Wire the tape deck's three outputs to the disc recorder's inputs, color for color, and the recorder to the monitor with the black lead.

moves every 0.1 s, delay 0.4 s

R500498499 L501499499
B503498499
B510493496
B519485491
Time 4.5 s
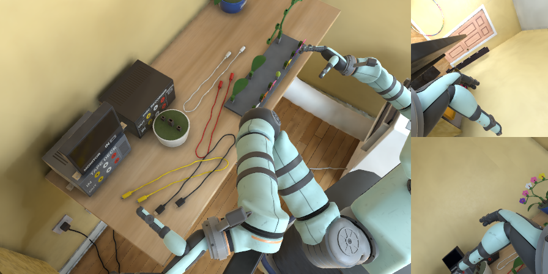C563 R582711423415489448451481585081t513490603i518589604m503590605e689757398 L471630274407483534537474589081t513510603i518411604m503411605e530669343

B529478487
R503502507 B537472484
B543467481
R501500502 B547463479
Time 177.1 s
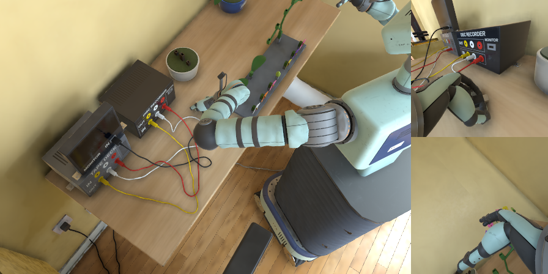C563 R610711498408489463466481592081t513490603i518589604m503590605e711757456 L492792437466581548582500558009t513477591i515449594m505462553e502725368

Lt500502500i500498500
Lt500503500i500498500
Lt500503499i500498499
L501502499t499506500i499494499m500500502
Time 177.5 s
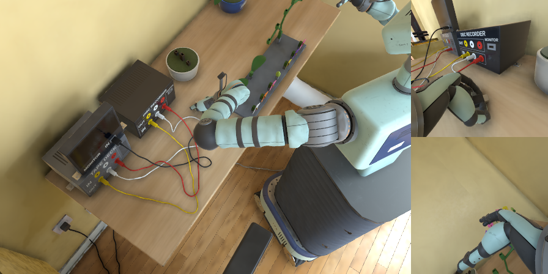C563 R610711498408488463466481592081t513490603i518589604m503590605e711757456 L492792437466581548582500558009t513477592i515449594m505462553e502725368

L502502497501501500500t499508500i498489498m500502504
L503502496501502500500t500505499i498491498m500503507
L503502494502503501500t501500499m500500508
L504502493502504501500i500499499m500500507
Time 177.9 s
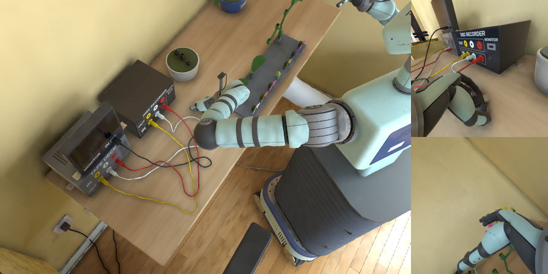C563 R610711498408488463466481592081t513490603i518589604m503590605e711757456 L492792437466581548582500558013t513480592i515446594m505462553e502725368

L504502494502504501500m500499507
L502502496502503501500m500499507
L501499497
Lt500499500
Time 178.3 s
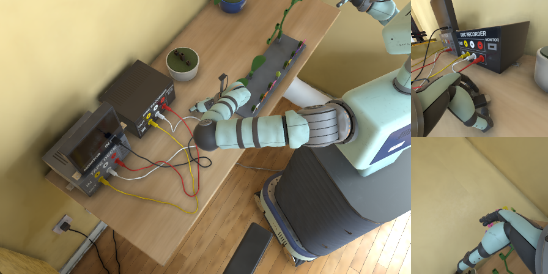C563 R610711498408488463466481592081t513490603i518589604m503590605e711757456 L492792435467580550583500555023t512487591i513437592m505465557e501725367

hold
hold
hold
Lm499500500
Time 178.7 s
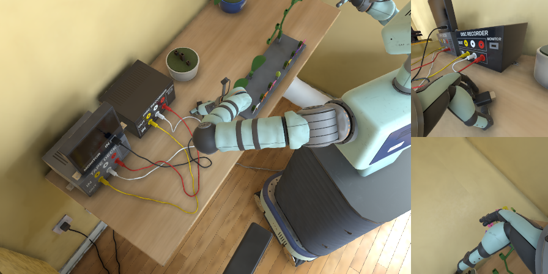C563 R610711498408489463466481592081t513490603i518589604m503590605e711757456 L493792434468579553586500551022t513485591i514437591m505464563e501724364

L501500500501502500500t501499500m500500499
L501500500503506501500t500497499i500503499m500500498
L500500500504510502500t501494498i501506498m500500497
L500500500505511503500t500491498i501510497
L501500500505510503500m500500497
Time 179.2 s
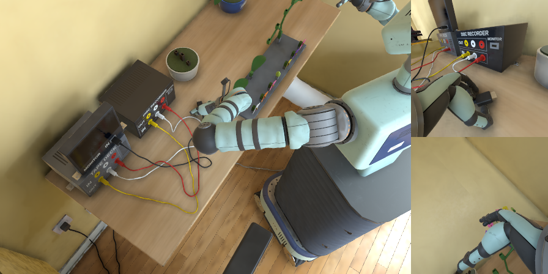C563 R610711498408489463466481592081t513490603i518589604m503590605e711757456 L493792433468579553586500551021t513484591i514437591m505463564e501724364

L501500500503506501500t500502501i500497502m500501501
Lt499505501i499494503
Lt499506501m500501503
Lt499504501
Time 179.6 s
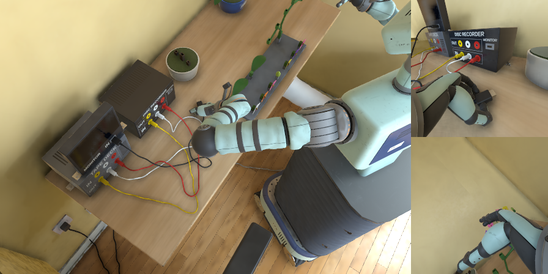C563 R610711498408489463466481592081t513490603i518589604m503590605e711757456 L494793434474574562592500538013t514479589i515444589m505463561e501722361

Lt499503501m500500502
Lt500497501i500504501m500500501
Lm500500499
Lt500496500m500500499
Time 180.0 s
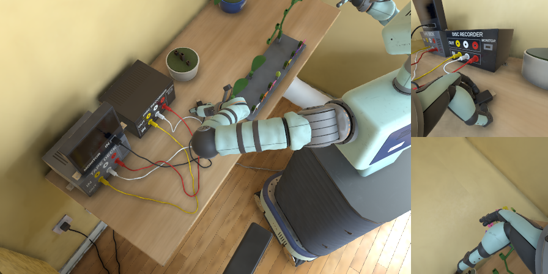C563 R610711498408489463466481592081t513490603i518589604m503590605e711757456 L494793434476573564594500535017t514482590i514441591m505464562e500721360

Lt499501499i500505500
Li501505500
hold
Lt499501500i500505500
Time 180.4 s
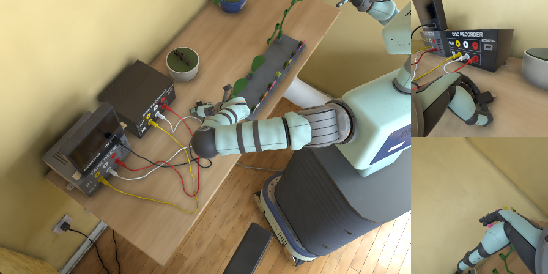C563 R610711498408488463466481592081t513490603i518589604m503590605e711757456 L494793434476573564594500535015t515481591i514444592m505463563e500721360

Li500505500
hold
Lt499499500i500501499
Lt500495499i501503498m500500498
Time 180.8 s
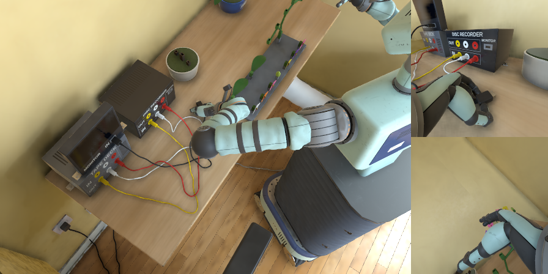C563 R610711498408489463466481592081t513490603i518589604m503590605e711757456 L494793434476573564594500535013t515481590i515448591m505464562e500721360

Lt500491498i501506496m500500497
L500498499t500491498i501507496
L500497499t500491497i502510495m500500497
L499494499t499494497i502509496m500500497
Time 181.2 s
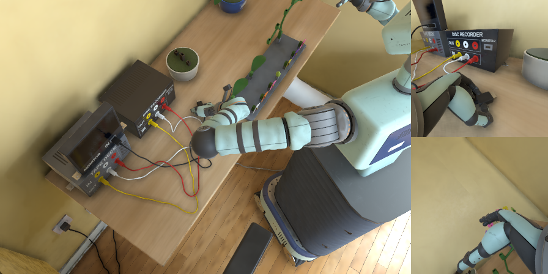C563 R610711498408489463466481592081t513490603i518589604m503590605e711757456 L494793434476573564594500535012t514482590i515450591m505464562e500721360

L499488499t499496497i501508496
L499483499t499497498m500500497
L498479498t499500499i500507497
L497479498m500500498
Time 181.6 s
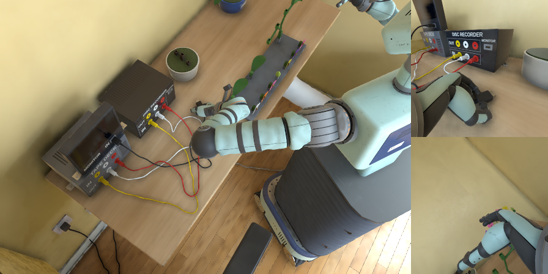C563 R610711498408489463466481592081t513490603i518589604m503590605e711757456 L494792434476573564594500535009t515478591i516449592m505463559e500721360

L498483498m500500498
L499488499i501506497m500499498
hold
hold
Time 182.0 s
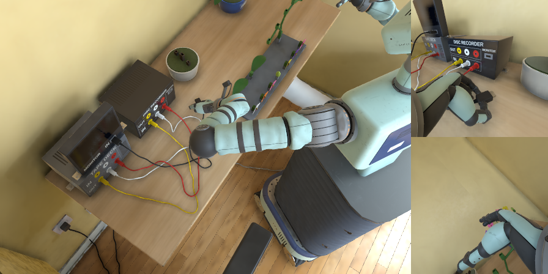C563 R610711498408489463466481592081t513490603i518589604m503590605e711757456 L493785434476573564594500535009t515478591i515449592m505463555e499717358

hold
L499497499500497500500
L497495497500495500500
L495493496501492501500
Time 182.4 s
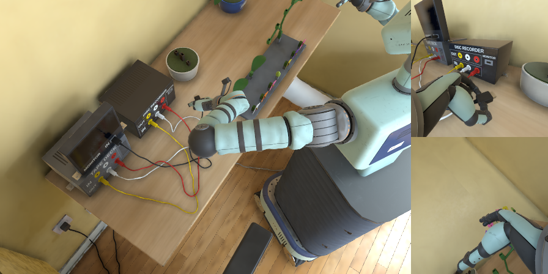C563 R610711498408489463466481592081t513490603i518589604m503590605e711757456 L492782434476573564594500535010t514479591i515449592m505462553e499713357

L493491495501488501500
L491490495501484500500
L489490495501482500500
L489490495500481500500
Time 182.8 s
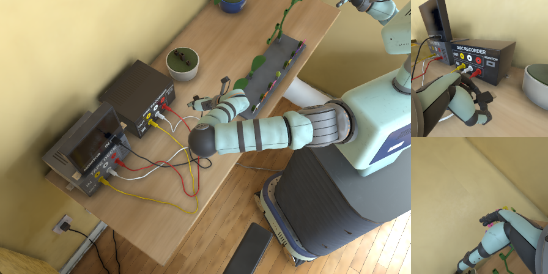C563 R610711498408489463466481592081t513490603i518589604m503590605e711757456 L491780433473573563592500540010t514479591i515449592m505462553e499713357

L488490495500482500500
L486491498501484501500
L486493501501487501500
L486495504500491500500
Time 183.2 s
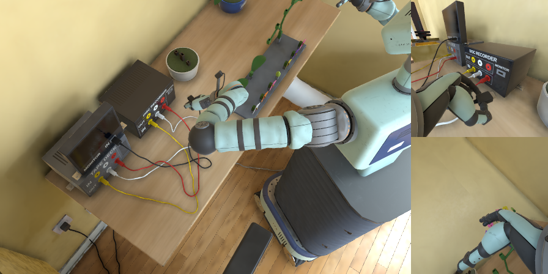C563 R610711498408489463466481592081t513490603i518589604m503590605e711757456 L486777431458572555579499561010t514479591i515449592m505462553e499714360

L486497505500494500500
L489498505
L493499504
hold
